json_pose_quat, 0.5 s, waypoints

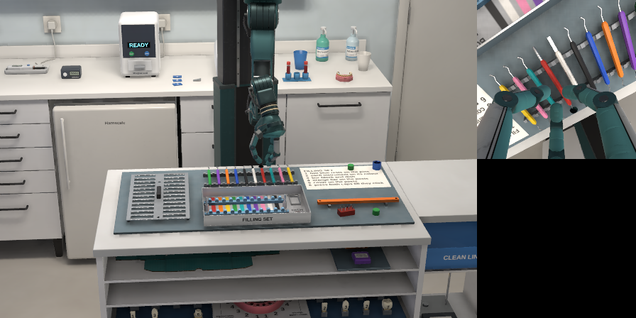R 412 -95 87, -3 -11 -99, -95 -30 6, 20, tips 0 -18 153, 16 9 152, -16 9 153. Base. Camera 2624 -856 1139, -87 26 -41, 29 96 0
{"arm": {"position": [0.412, -0.095, 0.087], "rotation": [0.054, 0.805, -0.590, 0.023], "gripper": 0.020, "thumb": [0.000, -0.018, 0.153], "index": [0.016, 0.009, 0.152], "middle": [-0.016, 0.009, 0.153]}, "base": [0.000, 0.000, 0.000]}

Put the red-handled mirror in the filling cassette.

{"arm": {"position": [0.414, -0.095, 0.062], "rotation": [0.059, 0.805, -0.589, 0.024], "thumb": [0.000, -0.019, 0.153], "index": [0.016, 0.009, 0.153], "middle": [-0.016, 0.010, 0.153]}}
